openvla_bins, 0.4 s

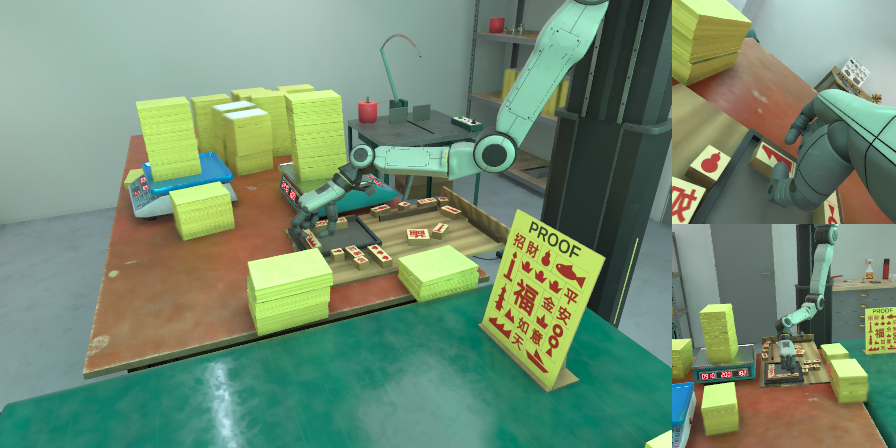R -66 40 1313, -16 92 36, -93 -1 -38, 18, tips 22 31 129, 23 82 131, 8 53 87, -13 49 77. Base. Camera 1439, -4 -90 -44

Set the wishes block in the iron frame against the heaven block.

156 121 110 124 115 104 41 128 127 128 128 128 128 128 128 129 128 128 128 128 128 128
